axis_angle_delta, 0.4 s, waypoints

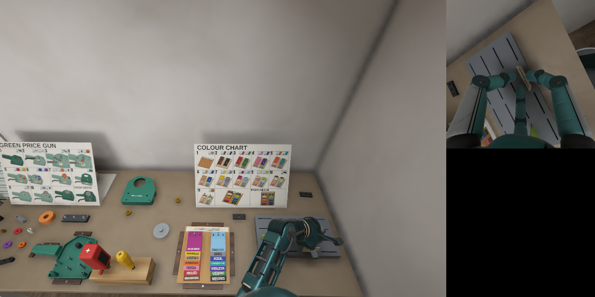R -17 -498 85, -35 -24 -90, 36 85 -37, 22, tips 0 -19 152, 17 10 152, -17 10 152. Base. Head -55 43. Camera 78 -68 841, 42 -60 -68, -82 -58 0

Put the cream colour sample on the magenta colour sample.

position: 0.1 -0.1 -2.3; rotation: -0.98 0.17 -0.07 0.8; gripper: 1.1; thumb: 0.0 0.6 0.0; index: -0.5 -0.3 0.0; middle: 0.5 -0.3 0.0
base: 0.0 0.0 0.0
head: 0.1 0.0
